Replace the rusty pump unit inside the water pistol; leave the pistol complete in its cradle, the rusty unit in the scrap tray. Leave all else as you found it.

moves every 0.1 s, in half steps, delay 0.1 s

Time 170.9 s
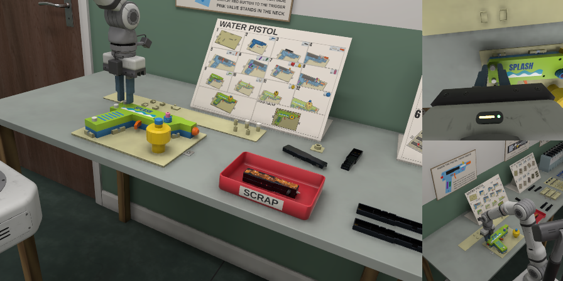C526 R447589482500600500588500453022e410471421

R504464497
R527454496
R565466494
R593484491
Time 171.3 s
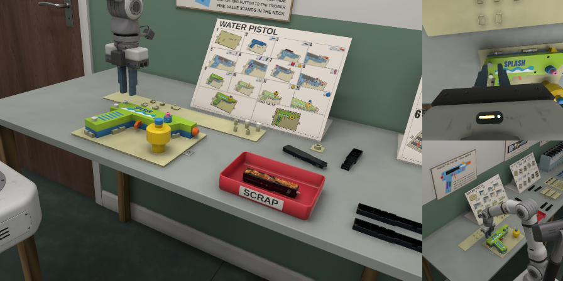C526 R453582481500600500588500453022e410470418

R603496489
R605500490
R605504490
R606504489
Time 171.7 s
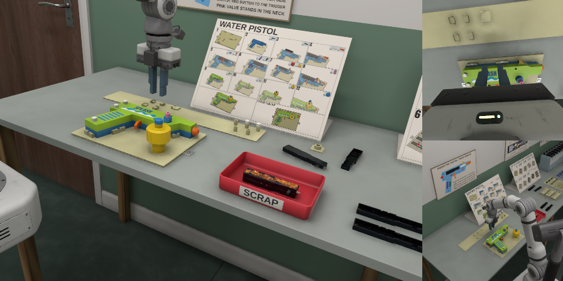C526 R476581479499600500588501453022e422475422

R606504489
R606504489
R606504489
R606502489
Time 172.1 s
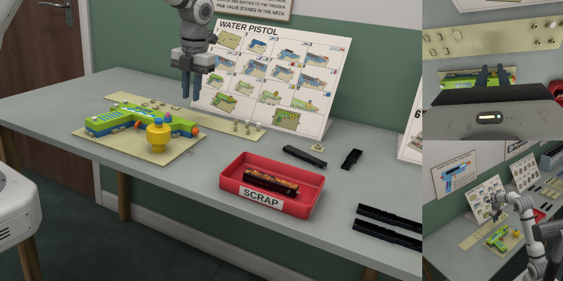C526 R499582477499600500588501453022e435482424

R605502490
R605504490
R606504489
R606504489
